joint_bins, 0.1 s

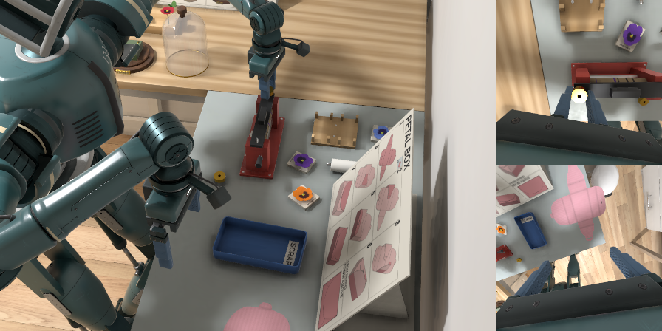R joints 127 55 -98 101 -64 108 -132, 407 -274 367, 0 0 -100, 0 -100 0, 110. L joints 63 84 -69 121 84 -87 31, 354 375 117, 1 1 -100, -10 -99 -1, 26. Torso joints 384. Base. Camera 765 -936 1305, -23 65 -73, 95 31 -3

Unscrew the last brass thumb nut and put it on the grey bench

128 128 128 128 128 128 128 255 126 128 130 128 128 128 172 54 128 128 128 128
